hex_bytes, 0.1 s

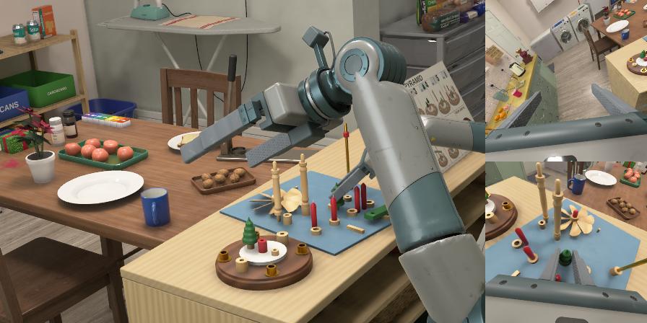R 173 823 1934, -69 71 18, 25 0 97, 30. L -59 385 1077, -76 52 40, 61 36 70, 128. Base. Camera 876, -3 35 94, 100 9 0

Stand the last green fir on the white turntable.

8127FF7EE800800800D87800800800800800800000800800800
